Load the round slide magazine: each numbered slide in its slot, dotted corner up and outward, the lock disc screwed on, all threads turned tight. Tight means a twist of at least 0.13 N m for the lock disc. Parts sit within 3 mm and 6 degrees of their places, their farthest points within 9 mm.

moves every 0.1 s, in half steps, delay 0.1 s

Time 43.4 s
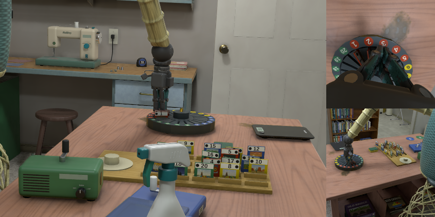C513 R501617763500600500545500589015e465466697

R498484500
R498466489
R498444465500498500500
R495438434500496500500
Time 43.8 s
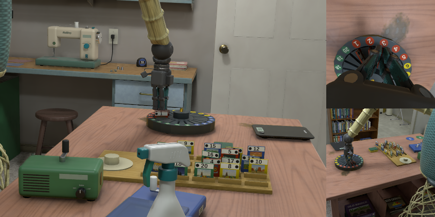C513 R500612762500600500545500590008e465458694

R492452399500492500500
R490472379500490500500
R491484371500490502500
R491492369498490502500
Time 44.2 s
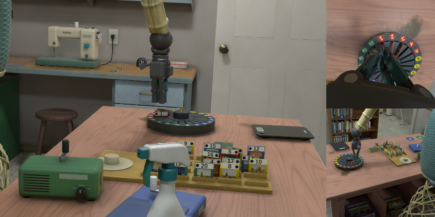C513 R499603739501600501539499592008e467443680

R492496367498488502500
R489498368498488500500
R489500370500490500500
R489500368500490502500
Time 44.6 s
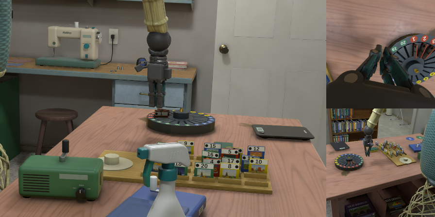C513 R496602710501600500531499595008e471434666

R492500367498490502500
R491500369498488500500
R491500371498488500500
R489500372498490502500
